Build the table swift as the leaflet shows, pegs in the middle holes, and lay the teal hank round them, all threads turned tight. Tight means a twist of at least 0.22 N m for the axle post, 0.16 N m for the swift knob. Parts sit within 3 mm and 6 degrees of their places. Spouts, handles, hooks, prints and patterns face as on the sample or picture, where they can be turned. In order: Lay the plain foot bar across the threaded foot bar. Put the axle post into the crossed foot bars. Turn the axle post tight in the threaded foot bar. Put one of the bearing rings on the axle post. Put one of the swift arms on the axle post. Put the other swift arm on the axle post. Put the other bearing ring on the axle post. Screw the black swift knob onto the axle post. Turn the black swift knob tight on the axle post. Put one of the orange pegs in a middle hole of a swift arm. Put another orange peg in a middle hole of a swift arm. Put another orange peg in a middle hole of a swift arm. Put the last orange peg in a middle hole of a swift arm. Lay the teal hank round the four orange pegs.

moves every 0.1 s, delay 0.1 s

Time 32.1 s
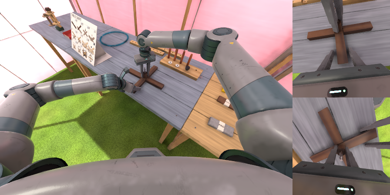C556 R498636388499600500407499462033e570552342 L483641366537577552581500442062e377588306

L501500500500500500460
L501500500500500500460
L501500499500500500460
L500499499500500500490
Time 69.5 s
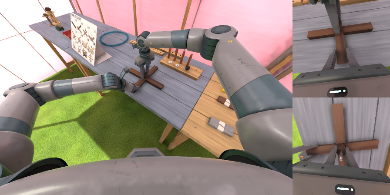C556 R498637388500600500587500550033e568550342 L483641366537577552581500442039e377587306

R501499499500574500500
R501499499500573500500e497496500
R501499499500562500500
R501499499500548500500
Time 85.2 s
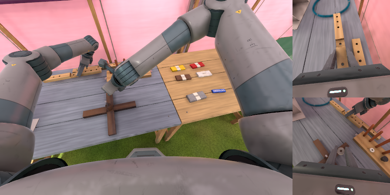C556 R446611335443574536553500585030e556526340 L373634391437576482473500596039e391563323

R494501464e480506500
R495501468e481506500
R496502474e484508500
R498502479e488506500
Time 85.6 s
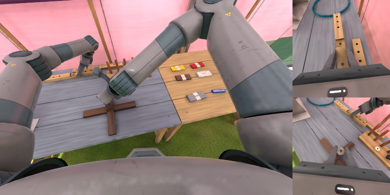C556 R444612326443574536553500585030e551528340 L373634391437576482473500596039e391563324

R499503486e492505500
R500503492
R500506496
R501509497
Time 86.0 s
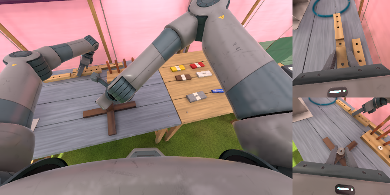C556 R444613321443574536553500585030e547530340 L373634391437576482473500596039e391563324

R501513498
R501517499
R501519499e500518503
R501519499e499519502
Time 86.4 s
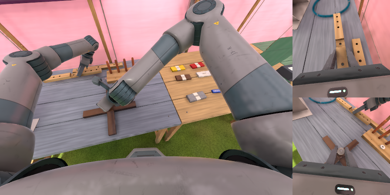C556 R444618321443574536553500585030e546535340 L373634391437576482473500596039e391563324

R501519499e499516502
R501519499
R501516499
R501512499
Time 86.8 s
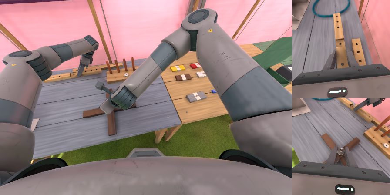C556 R443625321443574536553500585030e545540341 L373634391437576482473500596039e391563324

R501507499
hold
hold
hold
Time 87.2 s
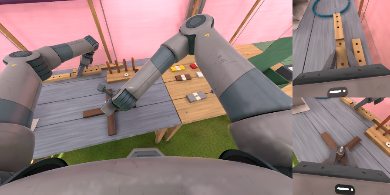C556 R443627321443574536553500585030e545542341 L373634391437576482473500596039e391563324

hold
R501500499500500500520
hold
hold
hold
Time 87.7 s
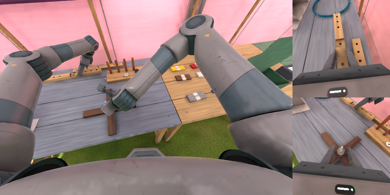C556 R443627321443574536553500585050e545543341 L373634391437576482473500596039e391563324

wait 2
R504492497 L501487498
R507485495 L500475499
R509475494e507478499 L501458499
R509470493e507472498 L501445498
R506466496e507468497 L502435498e497464501
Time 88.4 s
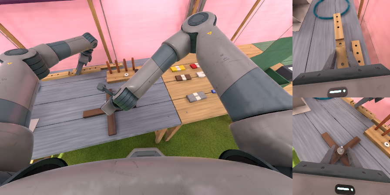C556 R445622320443574536553500585050e547537341 L373626391437576482473500596039e389557323

R502466498e507470497 L501430498e500452502
R500471499e506474497 L501428499e505443502
R500477499e505481497 L501428499e508438501
R501486499e504489498 L502428499e513437500
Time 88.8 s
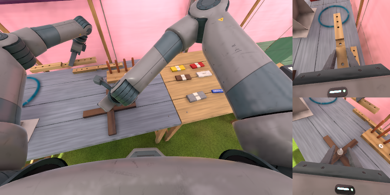C556 R446613320443574536553500585050e548530340 L373607391437576482473500596039e388545323

Re503494499 L501427498e514441498
L501427498e515451498
L501429498e515460498
L501435498e517464498
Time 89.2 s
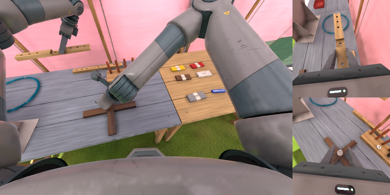C556 R446610320443574536553500585050e548526339 L373582391437576482473500596039e391522321

L501443499e518469499
L502454499e516477499
L502466499e514485501
L501479498
